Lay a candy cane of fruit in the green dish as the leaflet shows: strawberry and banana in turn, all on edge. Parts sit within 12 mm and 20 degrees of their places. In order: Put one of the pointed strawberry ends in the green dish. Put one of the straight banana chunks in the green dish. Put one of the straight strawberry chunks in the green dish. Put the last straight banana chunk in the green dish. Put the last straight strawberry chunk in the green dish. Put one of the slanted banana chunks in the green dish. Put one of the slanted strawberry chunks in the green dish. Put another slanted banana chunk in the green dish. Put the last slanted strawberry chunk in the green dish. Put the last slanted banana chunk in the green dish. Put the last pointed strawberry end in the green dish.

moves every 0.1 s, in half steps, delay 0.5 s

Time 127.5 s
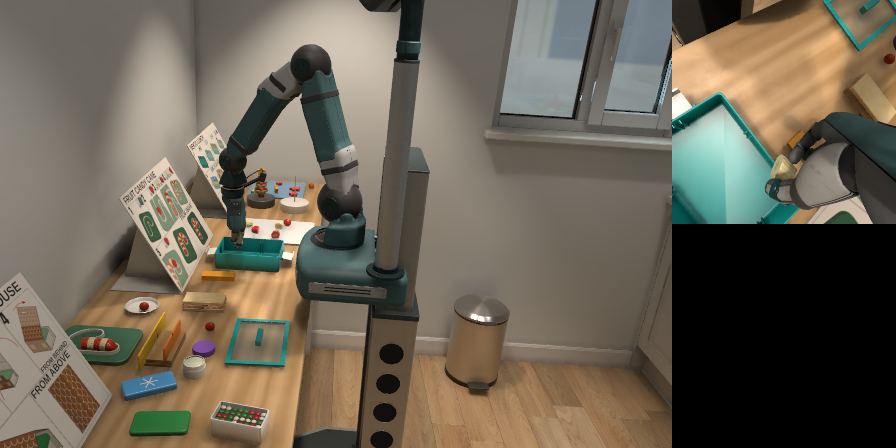C521 R435666641490580559513560421001t517545624i516579608m506544574e485539610

R426504384500508500500
R428504385500510502500
R428506385500512502500
R428506385500516502500
R426508384500518502500
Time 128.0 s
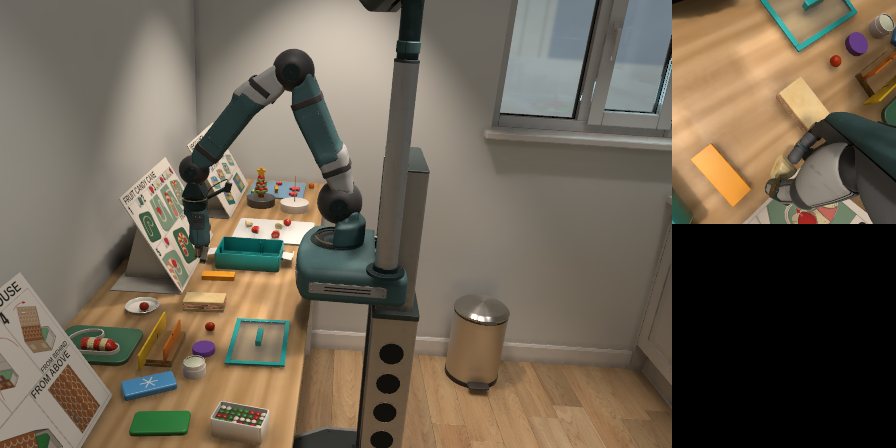C521 R416666610490580559514560421001t517545624i516579608m506544574e476542601

R426508384500520500500
R428510385500522500500
R428512385500522502500
R428518385500524502500
R428524387500526502500
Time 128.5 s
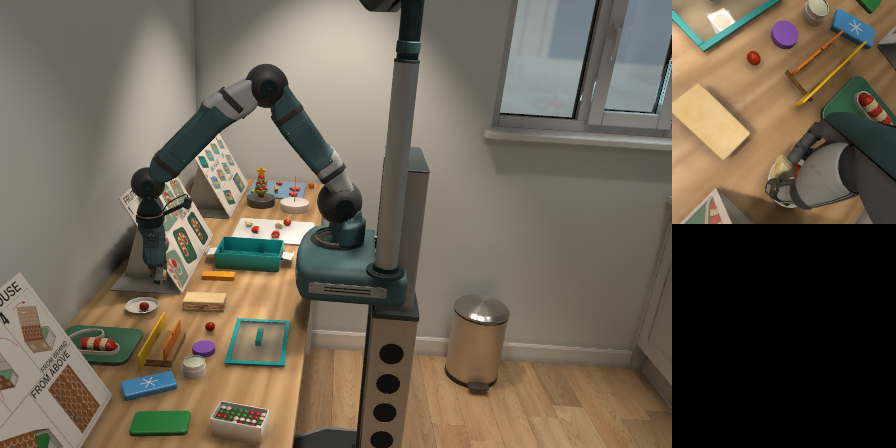C521 R397667579497580560504560420001t517545624i516579608m506544574e462550589

R434530396500526502500
R443532409500522502500
R460528435500516502500
R474522461500510502500
R488514481500506502500
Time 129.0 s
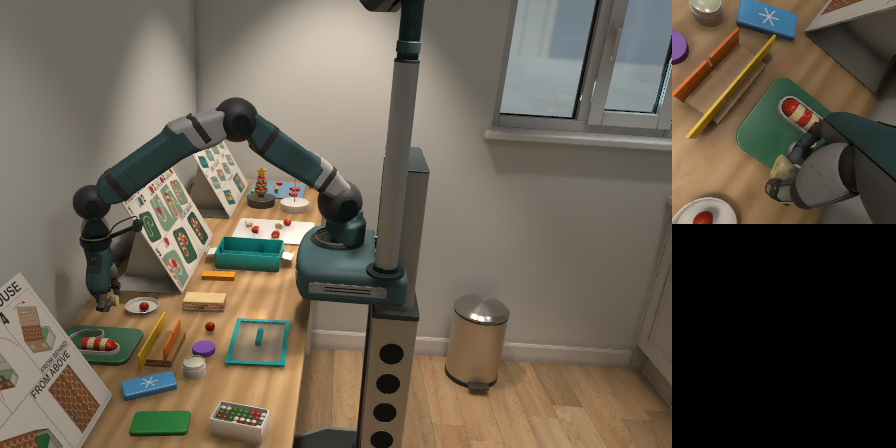C521 R377670545512579560486561422001t517545624i516579608m506544574e444573570

hold
hold
hold
R497502503500498502500
R495506503500496500500
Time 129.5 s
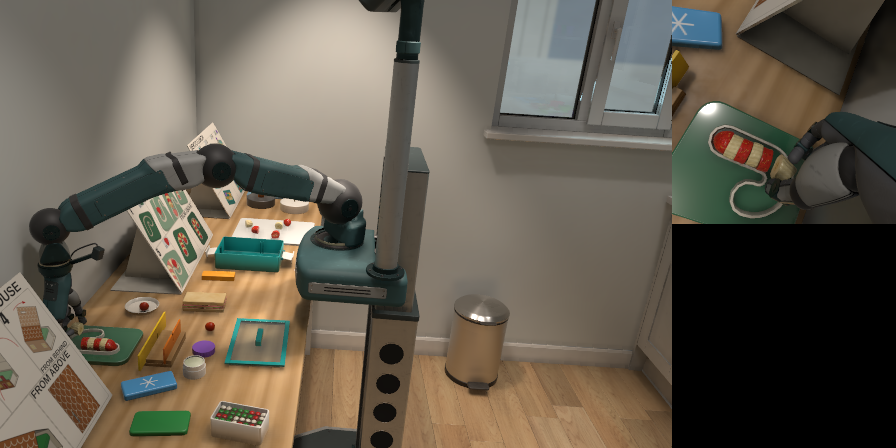C521 R368676529520580557475561424001t517545624i516579608m506544574e437592562

R495510503
R496516501
R500518500
R502518500
R502516500
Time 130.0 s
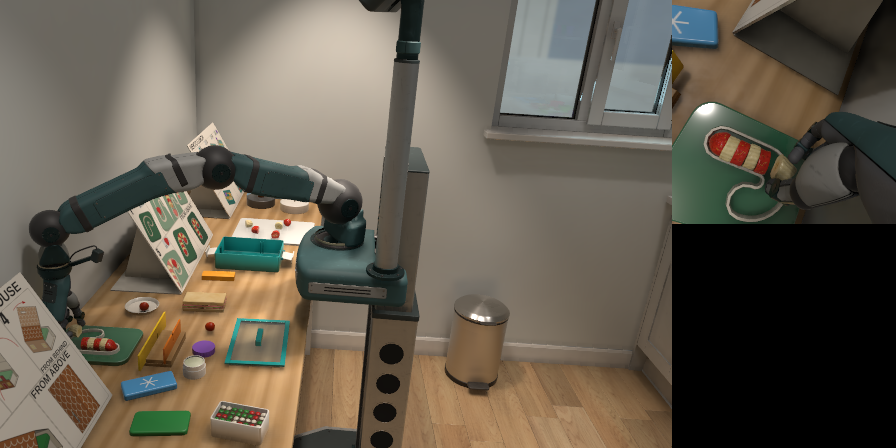C521 R367677529519580557475560424001t517545624i516579608m506544574e437593562

R502516499
R504512499500498500500
R504510499
R502506499
hold
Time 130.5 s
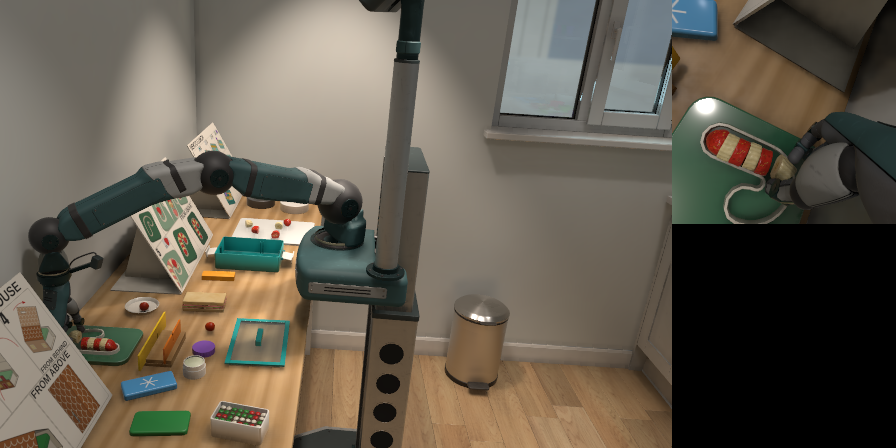C521 R367681529519580557476560424001t517545624i516579608m506544574e436596562

hold
hold
Rt502488503i500499500
Rt504489502i500499500
Ri500501500
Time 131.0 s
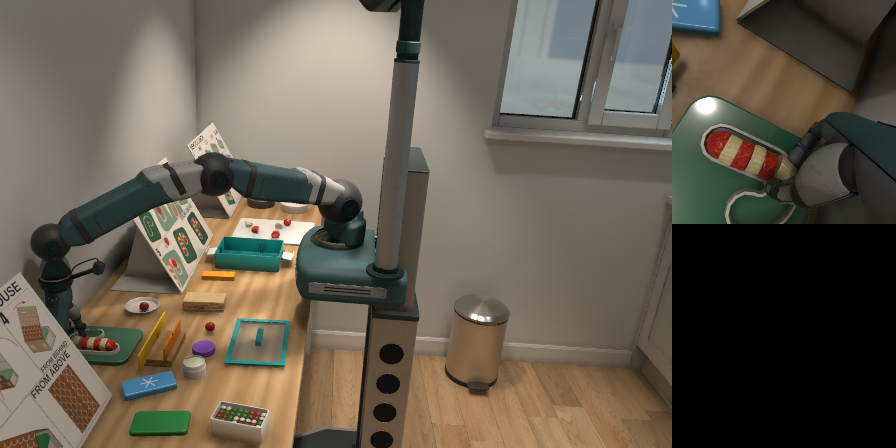C521 R368684529518580558477560424001t517545624i516579608m506544574e436597561

Rt503494501i500501500
Rt499498499
Rt498498499
Rt497499499
Rt498497499
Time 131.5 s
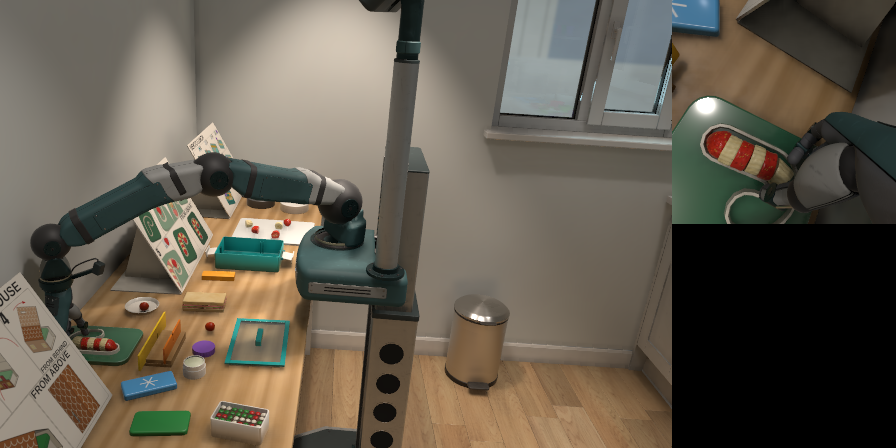C521 R368684529518580558477560424010t520536626i516578608m506544574e436597561

Rt498496500
Rt499495500
Rt499494500
Rt499495500
Rt499489499i501495499
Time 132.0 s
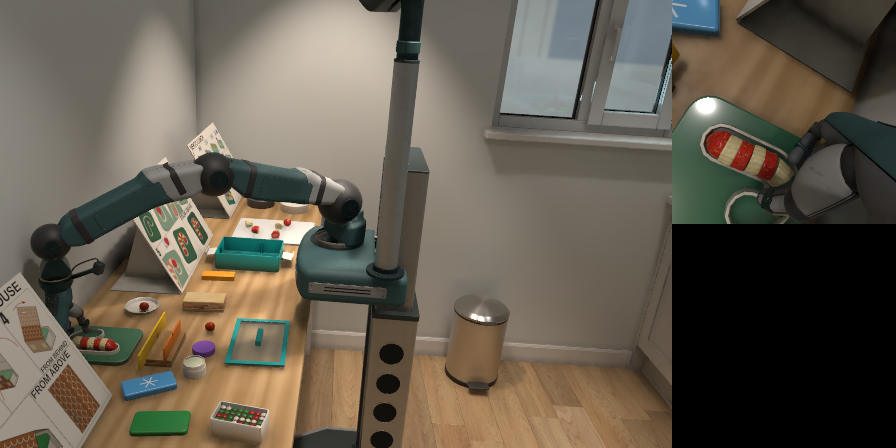C521 R368684529518580558477560424014t519532625i516579608m506544574e436597561

R499498496t500491492
R497494493t499493483
R499490494t499496484i500499500
R500482498t499501490
R500470500t499504496i500495499m500500499
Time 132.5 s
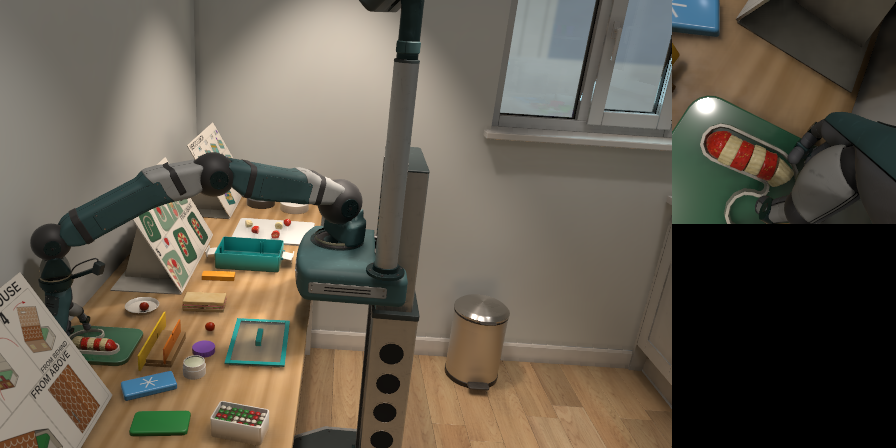C521 R368684529518580558477560424021t517525625i516579608m506544574e436597561

R501462502t500502499i499500500m500500501
R509460512500498500500i500501500m500500501
R520462527500496500500
R536466549500492500500
R553474574500490500500
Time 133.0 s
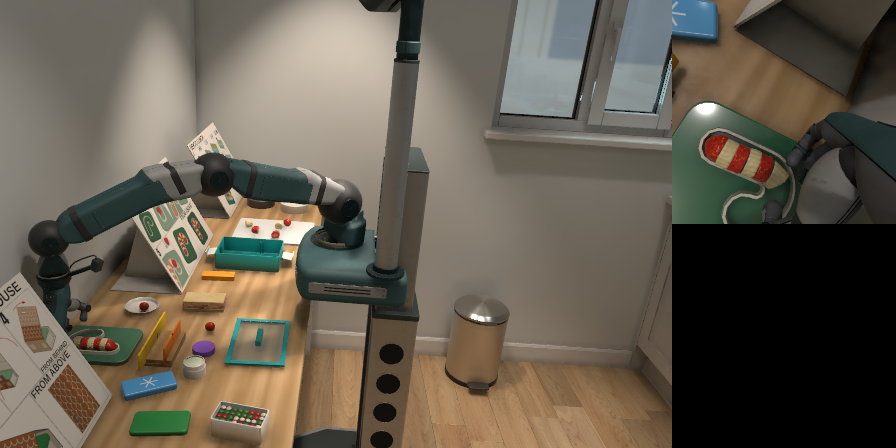C521 R367681528518580558477560424025t517518607i517574608m506544574e436597561

R566480594500490500500
R572484605500488500500m500500499
R573490609500488498500
R573492611500492498500
R570492615500494498500
